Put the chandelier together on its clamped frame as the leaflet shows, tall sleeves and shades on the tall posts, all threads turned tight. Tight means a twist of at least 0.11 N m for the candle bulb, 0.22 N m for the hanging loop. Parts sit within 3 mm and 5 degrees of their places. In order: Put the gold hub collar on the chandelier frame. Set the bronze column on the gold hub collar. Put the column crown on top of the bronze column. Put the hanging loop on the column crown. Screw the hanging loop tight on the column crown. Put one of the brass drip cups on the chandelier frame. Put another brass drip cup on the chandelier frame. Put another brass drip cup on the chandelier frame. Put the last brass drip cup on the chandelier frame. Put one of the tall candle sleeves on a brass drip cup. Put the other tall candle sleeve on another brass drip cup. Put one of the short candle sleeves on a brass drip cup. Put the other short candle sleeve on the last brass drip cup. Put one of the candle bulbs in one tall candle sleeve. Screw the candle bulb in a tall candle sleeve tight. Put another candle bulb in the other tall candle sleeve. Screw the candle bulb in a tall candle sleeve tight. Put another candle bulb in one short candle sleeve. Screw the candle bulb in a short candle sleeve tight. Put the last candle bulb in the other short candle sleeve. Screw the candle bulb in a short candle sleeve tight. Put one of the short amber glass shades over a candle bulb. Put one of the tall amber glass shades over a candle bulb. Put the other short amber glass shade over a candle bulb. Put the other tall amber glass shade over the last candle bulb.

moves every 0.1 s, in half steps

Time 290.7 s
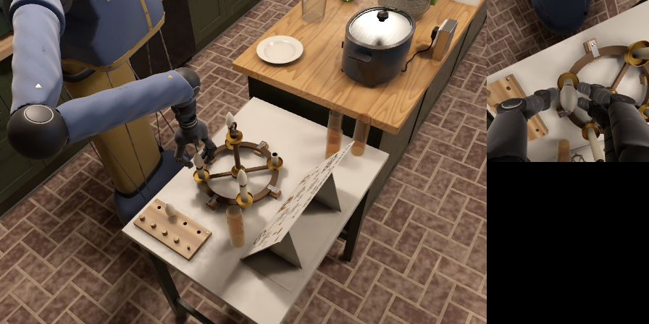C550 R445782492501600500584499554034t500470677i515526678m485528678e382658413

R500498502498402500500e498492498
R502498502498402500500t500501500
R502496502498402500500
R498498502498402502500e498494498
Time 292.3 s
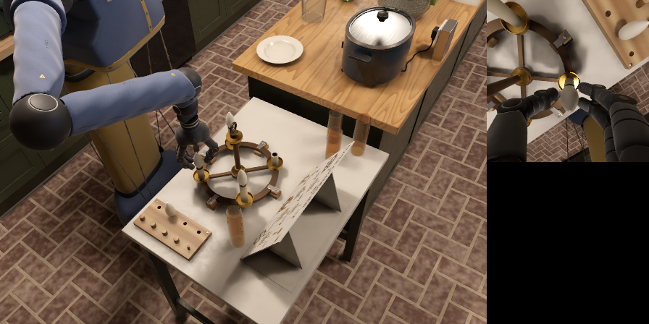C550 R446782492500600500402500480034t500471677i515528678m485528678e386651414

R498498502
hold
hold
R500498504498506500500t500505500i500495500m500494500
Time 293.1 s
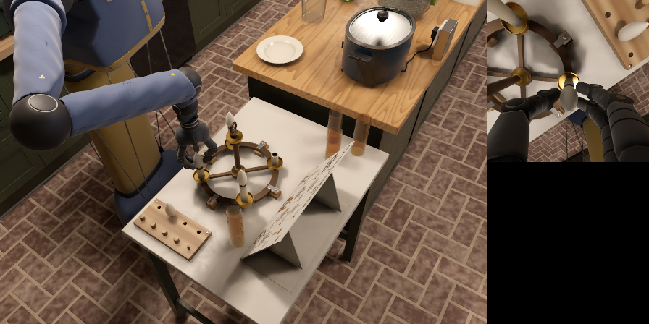C550 R446782492500600500401500483024t500476677i515522678m485523679e386652414

R498498502500582500500t500500499i500495500m500500499e490504495
R498498500502596498500t500505498i500498499m500495498
R498498502500600498500t500510497i500496498m500491498e488508497
R498498502500602500500t500514496i500493497m500488497
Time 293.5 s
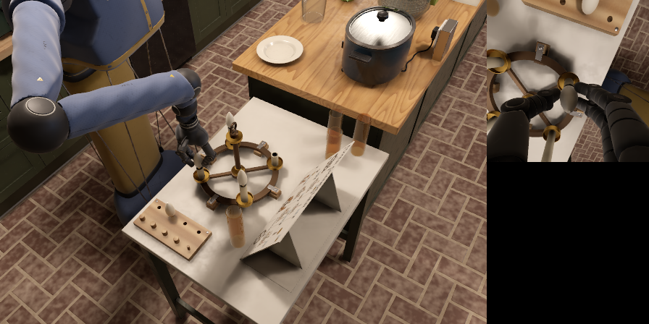C550 R445782492501600500411501546022t500477676i515520678m485522678e385653414

R498498502500600500500e492506497
R498498504502600500500
R496498504502600500500
R496498504500600500500e490510497
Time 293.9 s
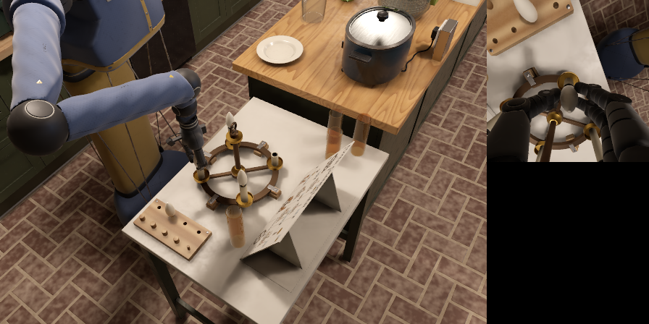C550 R445782491500600500457500590021t500478677i515520678m485522678e383655414

R498498504500600500500
R498498506500600500500e492508497
R498498506500600500500
R498498506500598500500e492508497
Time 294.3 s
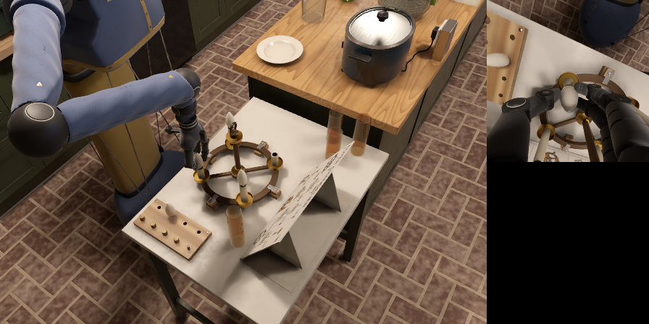C550 R445782491500600500537500593021t500477677i515520678m485522678e383657414

R498498506502596500500
R498498506502596498500e486506497
R498498506500596498500
R502496504500596500500
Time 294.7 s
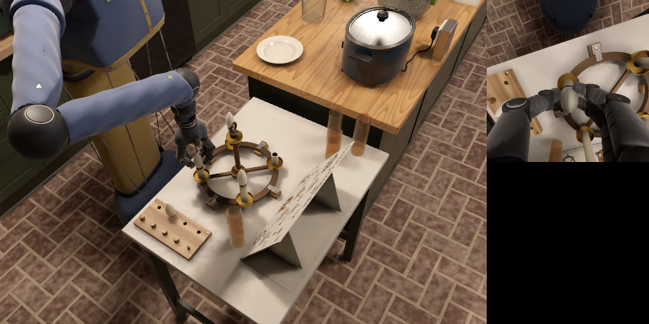C550 R444783492501600500588500548019t500478677i515516677m485523679e383658414

R504496502500598500500i500499499m500486495e490510497
R504498498500598500500
R502498500500598498500e490502497
R502496498500594498500i500502501m500485495
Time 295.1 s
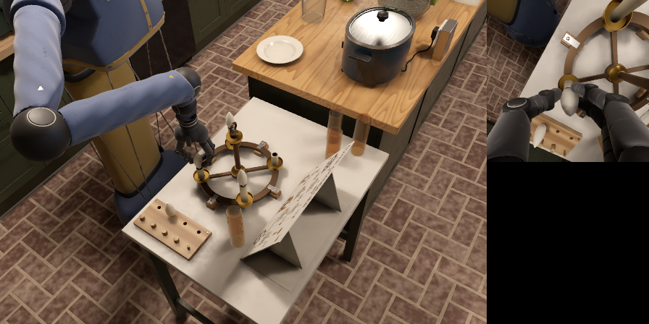C550 R444783493500600500599500490018t500478677i515514675m485524679e383660414

R502496496500564500500
Ri500501501m500485496
Ri500497499m500487497
hold
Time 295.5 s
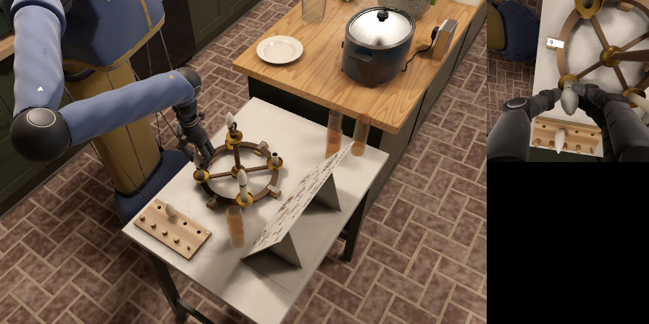C550 R445783493500600500589500455019t500478677i515515676m485524679e383661414

Rt500509496i500498499m500490497
Rt500503499i500499500m500496499
R498494496t500499500i500501500m500501500
R498492496t500498500i500503500m500502500
R498488496t500498500i500504500m500503500
R498472498t500497500i500505500m500504500
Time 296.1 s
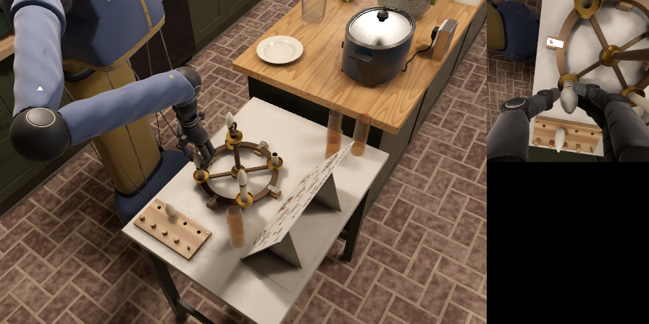C550 R445782493500600500589500454024t500475677i515518676m485526679e382660414

R498456500t500494499i500509500m500503499e494458494
R498440502500496500500t500495499i500509501m500501499e500430498
R498430502498492500500t500498499i500507501
R492428495498478500500i500503501
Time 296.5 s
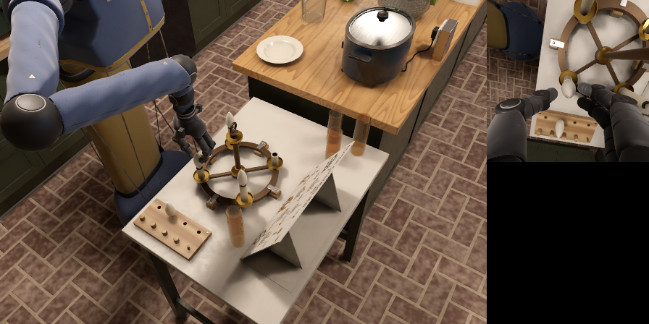C550 R445771492501600500590499457036t500470676i515528677m485529678e382649413

R480432471500450502500t500500501
R466444450500428502500e415466486
R459470439500422502500e403482485
R459494439498424500500m500499500e407498489
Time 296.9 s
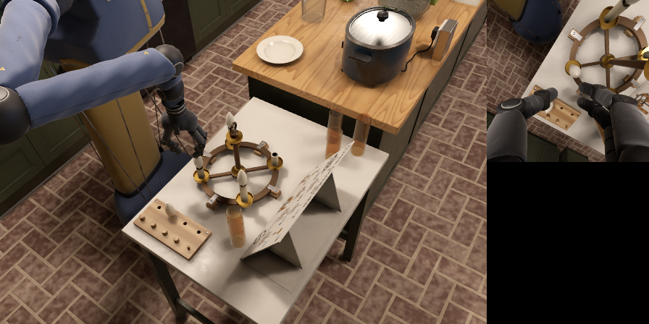C550 R440760485501600500600499493036t500470677i515528678m485529678e367642410

R461508441498424500500e415490492
R466512442498424500500e421486496
R464518443498424502500e426496498
R462524445498424502500
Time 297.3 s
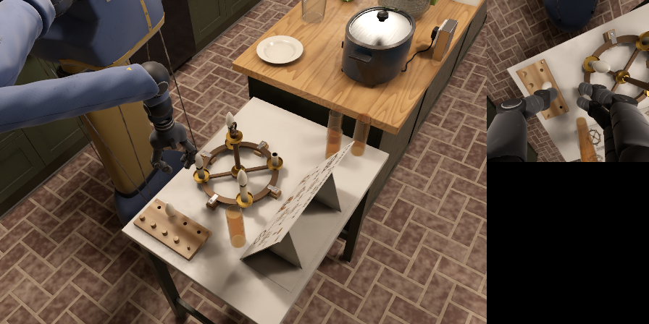C550 R431763470500600500585499553036t500470677i515528678m485528678e351641409

R464528445498424500500
R464536445498426500500
R466544446498426500500
R470552452498428500500
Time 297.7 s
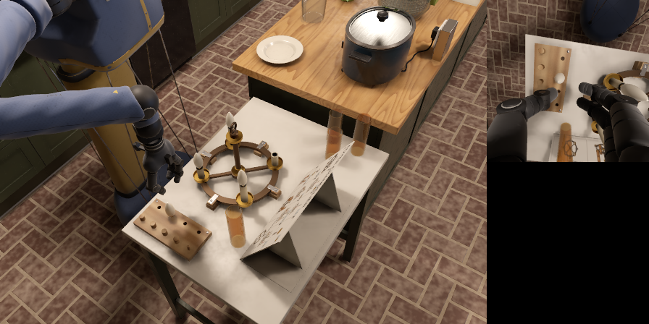C550 R424771458500600500545500589036t500470677i515528678m485528678e337645409

R478550470498446500500
R489542487498466498500
R496528498
R498514502
